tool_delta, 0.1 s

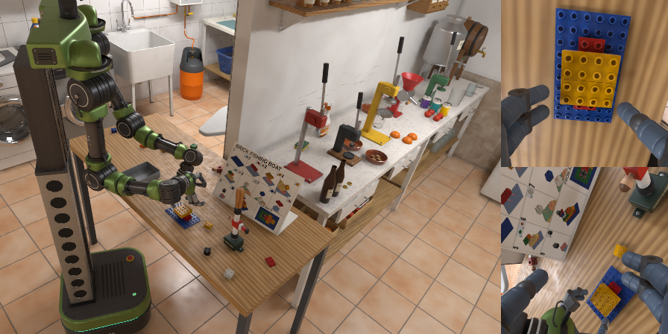R -87 1015 1210, 44 75 49, -5 56 -82, 76, tips 0 -47 145, 12 46 147, -12 46 147. L -191 1187 1329, 2 100 -3, -70 -1 -71, 70, tips 0 43 144, 12 -44 147, -12 -44 147. Base. Camera 1259, 7 58 81, 99 -12 0

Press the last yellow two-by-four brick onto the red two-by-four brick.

R500499500500500500501t500500500i500500500m500500500 L465473490483530485514t500508501i500495500m500494500 B500500500
